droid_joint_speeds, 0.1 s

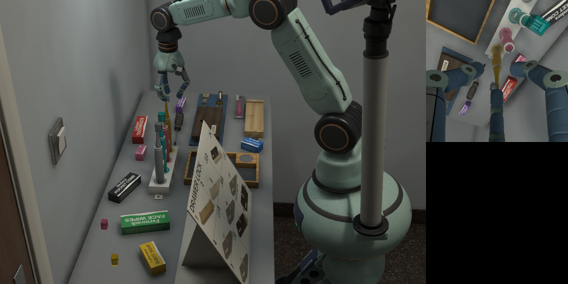R joints 25 23 82 3 69 -24, 483 -222 279, 0 0 -100, 100 -4 0, 38, tips 0 -27 147, 23 14 147, -24 13 146. Torso joints 288. Base. Camera 224 1356 1099, 7 -84 -53, -100 -8 0

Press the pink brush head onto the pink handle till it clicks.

[0.48, -0.09, 0.30, 0.06, -0.20, -0.01, 0.73, 0.000, 0.000, 0.000, 0.000, 0.000, 0.000, 0.000, 0.000, 0.000, 0.000, 0.000, 0.000, 0.00]
